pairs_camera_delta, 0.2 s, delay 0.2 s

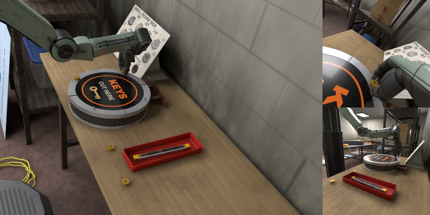R -180 -188 1574, -16 79 59, -35 -61 71, 17, tips 20 38 148, 30 76 150, 8 73 149, -13 52 67. Base. Camera 908, 16 -79 -59

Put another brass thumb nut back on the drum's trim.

position x=-1 y=+1 z=+0 rotation rx=-4.7 ry=+23.8 rz=+17.2 grip=-14 thumb thumb_x=+0 thumb_y=+11 thumb_z=-3 index index_x=+0 index_y=-6 index_z=-2 middle middle_x=+0 middle_y=-5 middle_z=-2 ring ring_x=+0 ring_y=+0 ring_z=+0 | base forward=+0 left=+0 turn_left=+0.0
